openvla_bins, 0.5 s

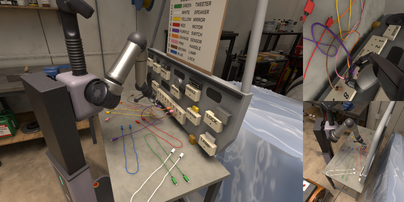R 45 37 1045, 63 78 4, 10 -13 99, 4, tips 14 27 91, 16 49 92, 5 37 53, -9 36 47. Base. Camera 673, 3 -88 -48

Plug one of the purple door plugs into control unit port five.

130 127 158 120 75 98 0 128 128 128 128 128 128 128 128 128 128 128 128 128 128 128
